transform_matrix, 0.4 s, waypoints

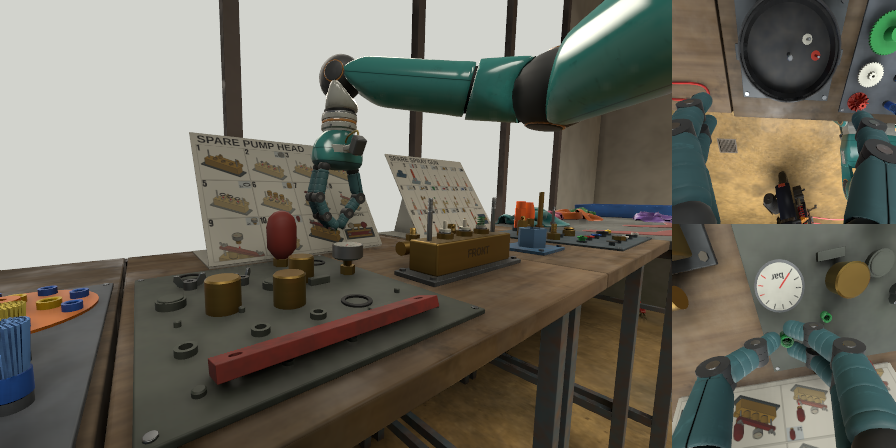R 573 -332 84, 1 4 -100, 13 99 4, 3, tips 0 -12 145, 12 7 146, -12 10 146. L 400 484 192, 0 0 -100, 0 -100 0, 126, tips 0 75 145, 12 -74 147, -12 -74 147. Base. Head -34 6. Camera 162 -52 127, 82 -56 -10, -57 -82 0
right matrix: -0.991 0.131 0.011 0.573 0.131 0.990 0.041 -0.332 -0.005 0.042 -0.999 0.084; gripper: 0.003; thumb: 0.000 -0.012 0.145; index: 0.012 0.007 0.146; middle: -0.012 0.010 0.146
left matrix: 1.000 0.001 -0.001 0.400 0.001 -1.000 0.001 0.484 -0.001 -0.001 -1.000 0.192; gripper: 0.126; thumb: 0.000 0.075 0.145; index: 0.012 -0.074 0.147; middle: -0.012 -0.074 0.147
base: 0.000 0.000 0.000
head: -0.601 0.101

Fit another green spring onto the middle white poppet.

right matrix: -0.759 0.651 0.027 0.528 0.652 0.758 0.033 -0.398 0.001 0.042 -0.999 0.124; gripper: 0.000; thumb: 0.000 -0.010 0.144; middle: -0.012 0.008 0.146
left matrix: 1.000 0.001 0.000 0.401 0.001 -1.000 0.000 0.484 0.000 0.000 -1.000 0.192
base: 0.000 -0.001 0.000
